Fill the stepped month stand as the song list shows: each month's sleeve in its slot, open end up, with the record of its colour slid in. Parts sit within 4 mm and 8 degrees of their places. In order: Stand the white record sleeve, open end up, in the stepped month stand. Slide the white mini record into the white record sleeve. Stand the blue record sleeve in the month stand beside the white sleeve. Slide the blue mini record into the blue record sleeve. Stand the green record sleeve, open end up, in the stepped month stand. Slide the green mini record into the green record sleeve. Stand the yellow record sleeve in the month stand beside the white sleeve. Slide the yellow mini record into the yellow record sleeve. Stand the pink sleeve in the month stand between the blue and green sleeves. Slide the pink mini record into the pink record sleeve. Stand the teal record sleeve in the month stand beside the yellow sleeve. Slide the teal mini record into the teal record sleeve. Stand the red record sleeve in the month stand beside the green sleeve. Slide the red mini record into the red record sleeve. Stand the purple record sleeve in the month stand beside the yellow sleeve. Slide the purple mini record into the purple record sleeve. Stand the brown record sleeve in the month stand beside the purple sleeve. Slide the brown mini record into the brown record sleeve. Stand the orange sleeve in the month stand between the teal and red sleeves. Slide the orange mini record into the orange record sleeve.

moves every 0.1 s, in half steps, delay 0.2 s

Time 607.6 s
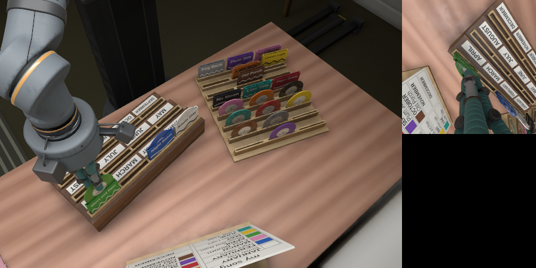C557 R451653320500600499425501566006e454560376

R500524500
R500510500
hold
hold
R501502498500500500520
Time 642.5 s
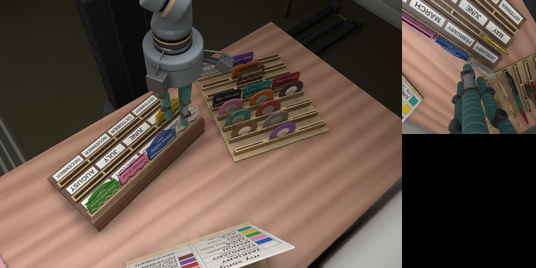C557 R491649359500600500442500582025e485534401

R573522565502514501500
R571528563500516500500
R564538558501516498500
R555548549501516498500
R538548532500514500500
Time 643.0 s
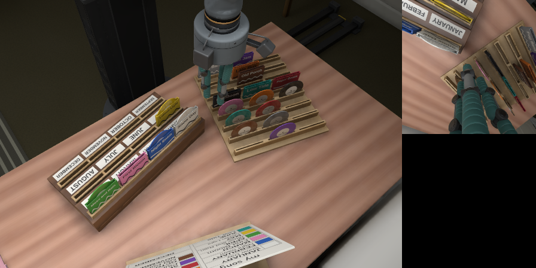C557 R512655378499600500455500589025e501533411

R519540517500510500500
R507524505500506500500
R500508500
hold
hold
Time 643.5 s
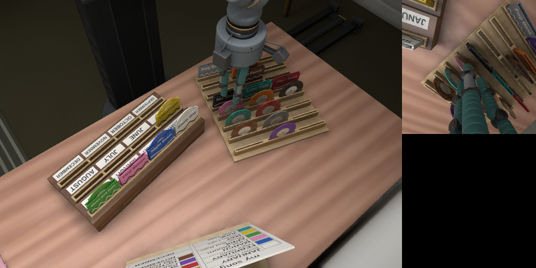C557 R521666386499600500466500594025e510540411

hold
R498514499
R498528499
R498530499
R500526500
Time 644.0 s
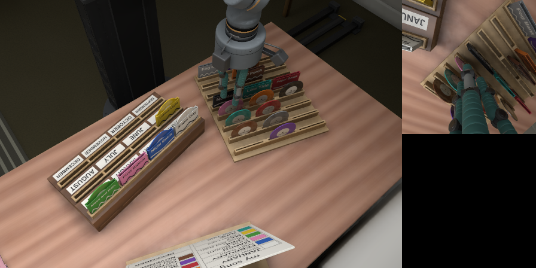C557 R520668386500600500466500594025e510541411

hold
R500504500
hold
R500500500501500498481
hold
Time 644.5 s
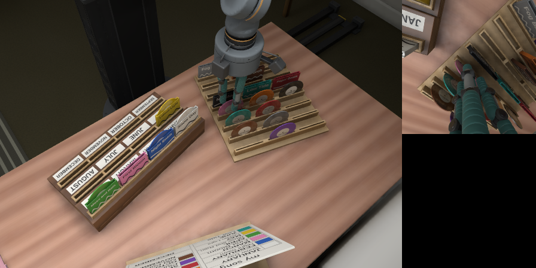C557 R520673386500600500466500594025e511545408

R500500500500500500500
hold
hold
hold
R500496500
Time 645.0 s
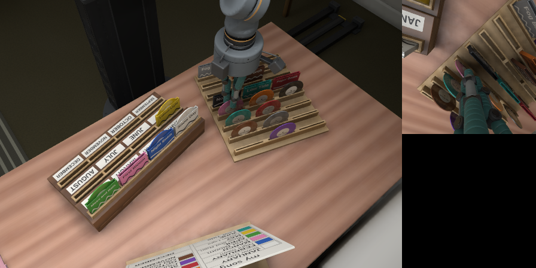C557 R520673386500600500466500594007e510545408

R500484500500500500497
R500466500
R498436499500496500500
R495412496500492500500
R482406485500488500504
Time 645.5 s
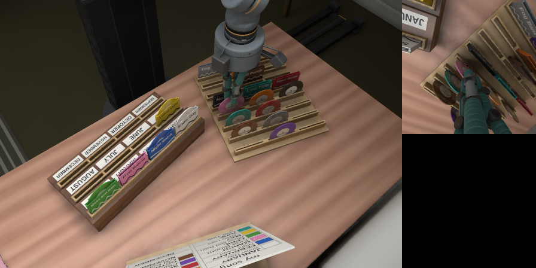C557 R520667386500600500465500594007e510542410

R466412471502486501500
R447430452502484501500
R432448438502484501500
R424468431502484501500
R423482429500484500500
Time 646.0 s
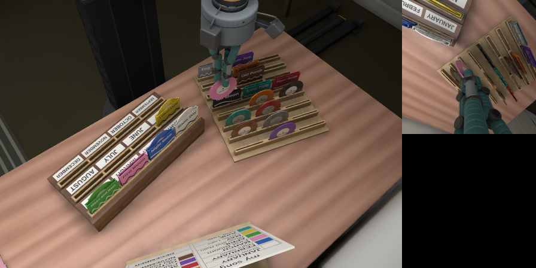C557 R511644378500600499454501589007e500528417

R421490428500484500500
R421492428498484499500
R421494428498484499500
R421494428498484499500
R421496428500484500500
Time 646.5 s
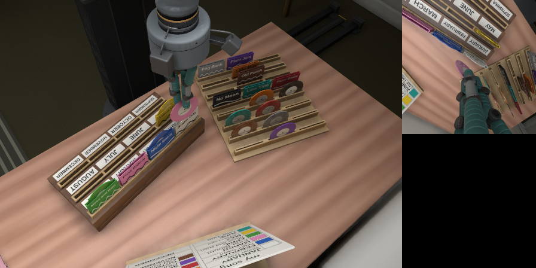C557 R490640358500600500441500580006e485529405

R423502429500486500500
R426512432498484499500
R434522441498484499500
R456526462498488499500
R481526483498492499500
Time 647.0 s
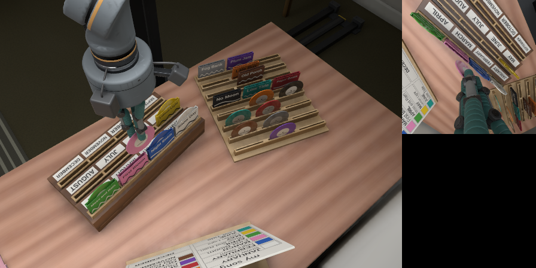C557 R469641339500600501429500570006e470537392

R496514494
R500504500
hold
R500500500
hold
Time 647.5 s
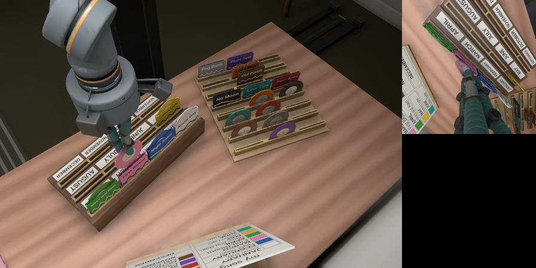C557 R465645335501600500426501567006e465542387

R502504501
R500508500
R500512500
R501516498
R500526500
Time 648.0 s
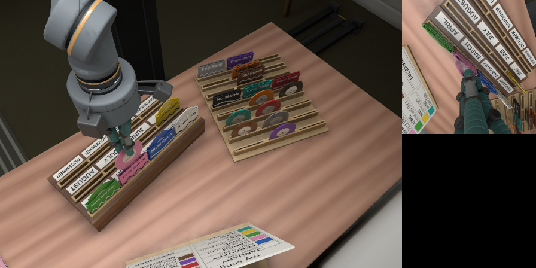C557 R465646335501600500426501567006e465543387

R500534500
R500540500
R500542500
R500534500
R500522500
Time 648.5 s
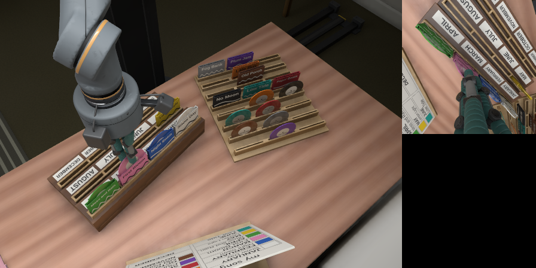C557 R465655335501600500426500567006e465547384

R500510500
hold
R500502500
hold
R500502500500500500519
hold
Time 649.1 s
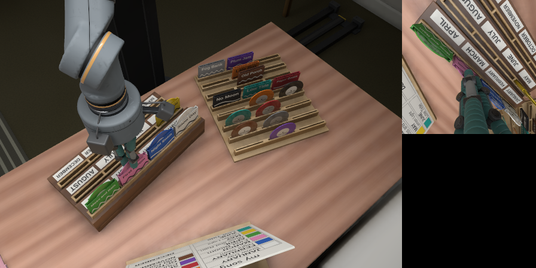C557 R465659335501600500426501567006e465550383

hold
hold
hold
hold
R500498500
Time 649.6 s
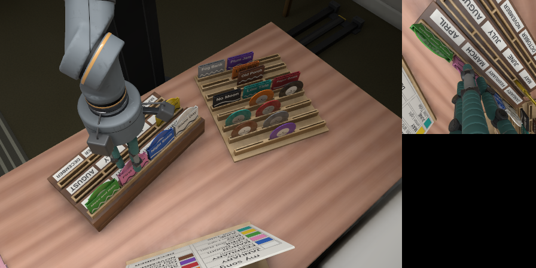C557 R465659335501600500426501567025e465550383

R500482500
R505466504
R524452523500502500500
R548446544500506500500
R568460562500512500500
R579484572502514501500
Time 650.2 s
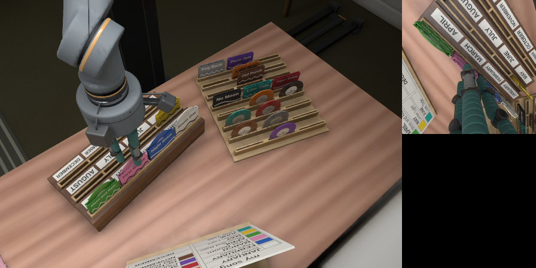C557 R467653337501600499426501567025e467545386

R582500575502514501500
R583508573502514501500
R581510572502514501500
R580510574502514501500
R582510575502514501500
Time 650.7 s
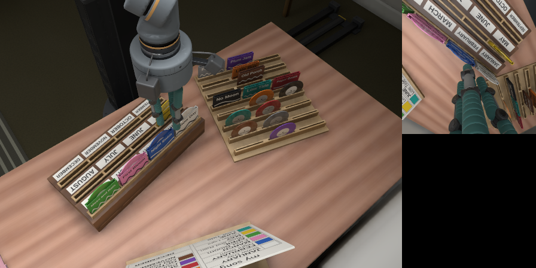C557 R487648356501600499435501576025e482534399

R580510574502514501500
R581510572500512500500
R581512572500514500500
R580514574502514501500
R580516574502514501500
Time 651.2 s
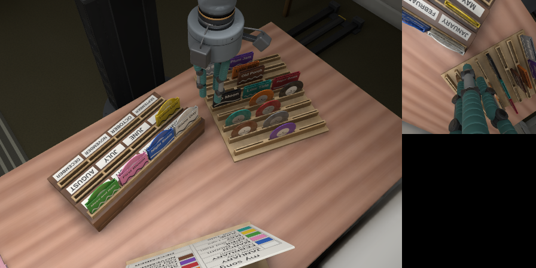C557 R510651376500600499445501584025e498531412

R579524572500514500500
R574536568500514500500
R563552556500514500500
R549564542501514498500
R528558524501510498500
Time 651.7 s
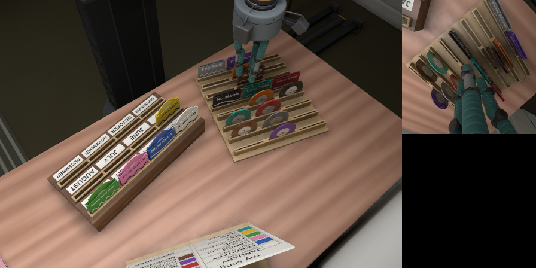C557 R532657396500600500458500591025e515533423

R510540508501508498500
R502518501
R500504500
hold
hold
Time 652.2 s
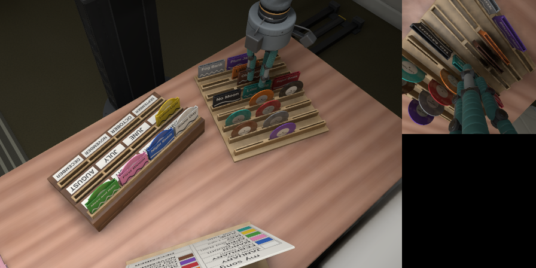C557 R539670403500600500466500594025e524543422

R500508500
R498516499500502500500
R500528500
R500534500
R500528500
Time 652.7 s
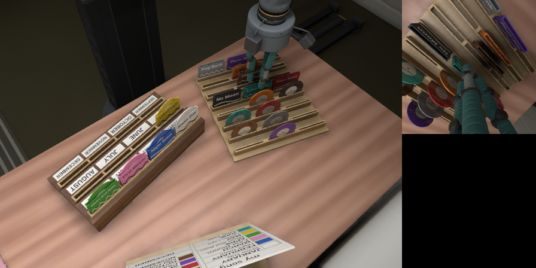C557 R539672403500600500466500594025e524544422

R501516498
R500508500
hold
hold
R500500500500500500485
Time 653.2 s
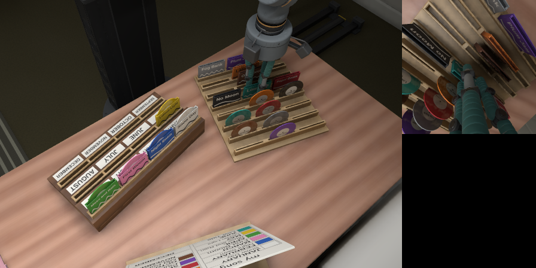C557 R539678403500600500467500594025e526549419

hold
hold
hold
hold
hold
R500496500500500500496
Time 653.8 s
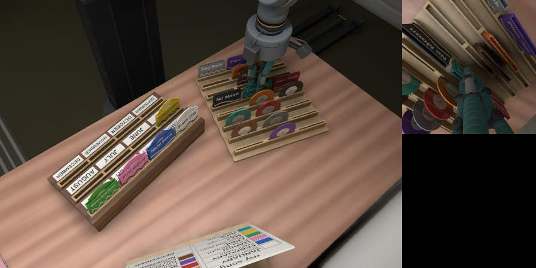C557 R539678402500600500467500594014e526549419

R499482502
R499464502
R500436500499496502500
R497412497499492502500
R481404489499490502500
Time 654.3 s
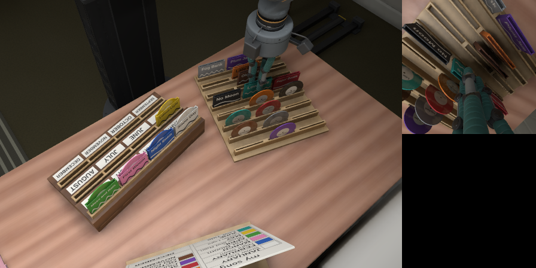C557 R539674403500600500467500594013e525545421

R460410480501488503500
R438434466501488503500
R419460453499488502500
R409478445499488502500
R406486446501486503500
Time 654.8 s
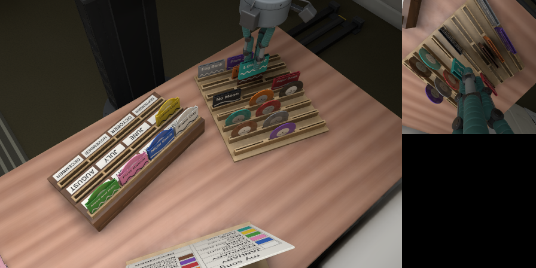C557 R531651398499600499457501591013e513529427

R405488446499486504500
R406488446497488503500
R408488447499488502500
R406488446499486502500
R406490446499488502500
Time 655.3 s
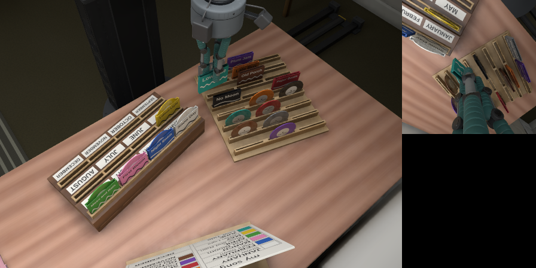C557 R505646383498600497447501585013e496525419

R406490446497488503500
R406488446497488503500
R412494448499488502500
R427522455499486502500
R444554466497486501500
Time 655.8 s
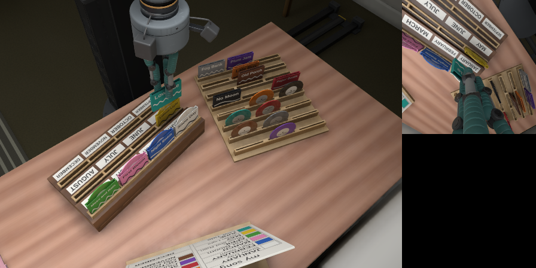C557 R479643369497600496437501577013e479525410

R470578481497486503500e488548456
R491586495497488503500
R504570501497490503500
R504544501497494501500
R501520503498496499500
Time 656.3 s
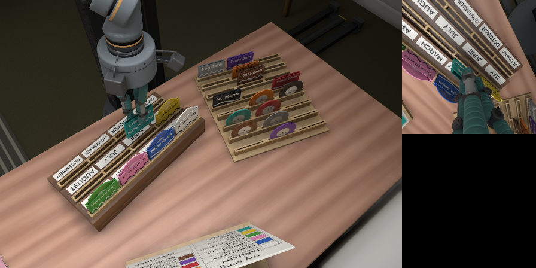C557 R466658361496600495427500569013e472535397

hold
hold
hold
R501500498
hold
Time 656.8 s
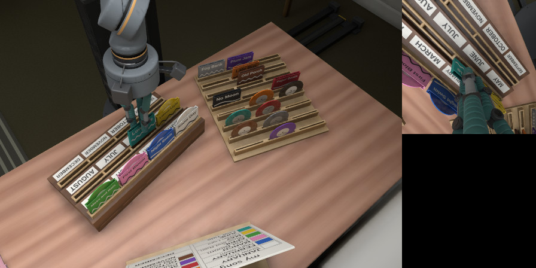C557 R467664361495600494425501566013e472539395

R500502500
R500508500
R502512501499502502500
R501512503
R503510503500500500500
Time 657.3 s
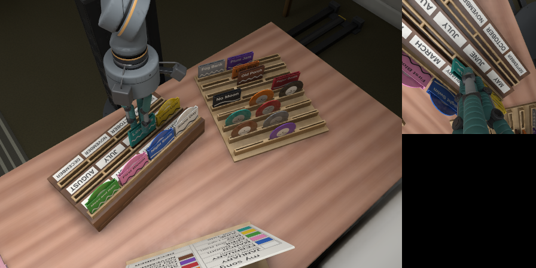C557 R467665361496600494425501566013e472540395

R503512503503500497500
R500512500506500496500
R499514497506500494500
R499514497506500494500
R499510497504500495500
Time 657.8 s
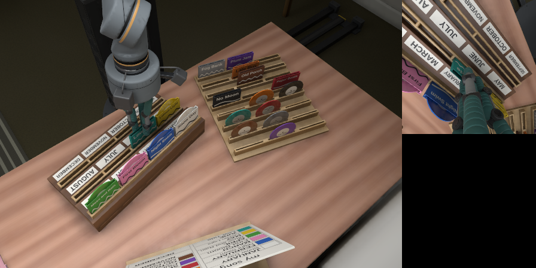C557 R467668362496600496425500567013e471542392

R499506497501500496500
hold
hold
R501506498503500499512
hold
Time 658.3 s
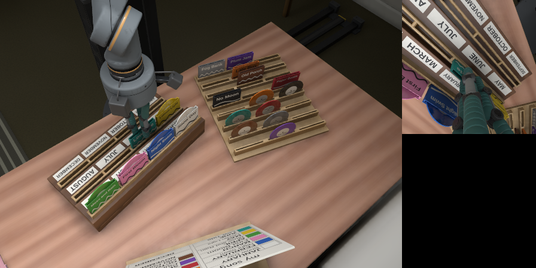C557 R467670361500600498425501567013e469544390

hold
hold
hold
hold
R500498500
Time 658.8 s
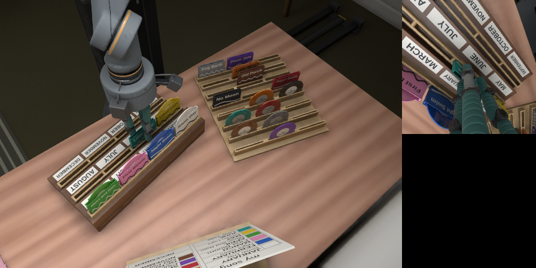C557 R467671361500600500425500567025e468545389

R500486500
R499468502
R503440503499504502500
R509418503499510502500
R531414509502514501500
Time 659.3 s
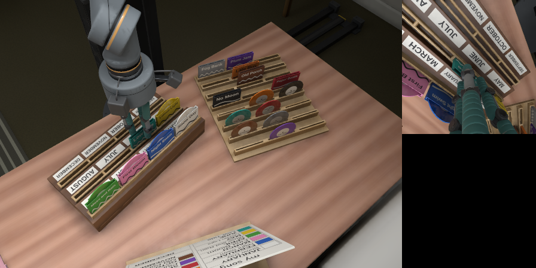C557 R467667361501600499425501567025e468542391

R552424514502516501500
R576450520502518501500
R593480526502518501500
R600506528500518500500
R598520528500518500500
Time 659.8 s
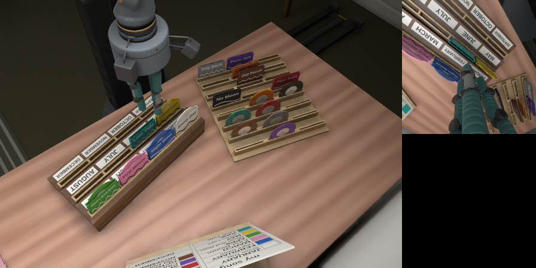C557 R477647364500600499435501576025e476529404

R595528526500518500500
R593532526500518500500
R593534524500518500500
R593538526500518500500
R581544522501518498500
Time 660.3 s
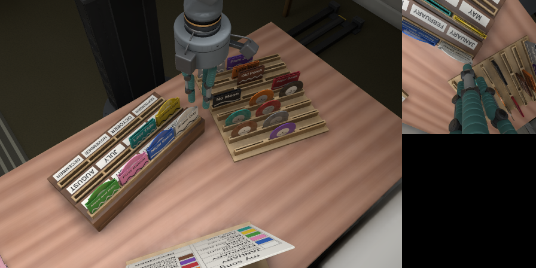C557 R504652371499600500449500586025e495532408

R567548519499516497500
R543542511498514499500
R520530505500510500500
R506516500501506498500
R500504500
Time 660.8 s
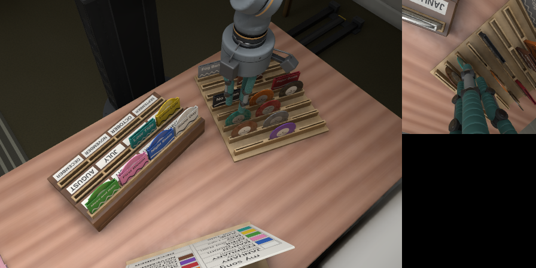C557 R524664377499600500463500593025e510542408

hold
hold
R500514500
R498526499500498500500
R498530499
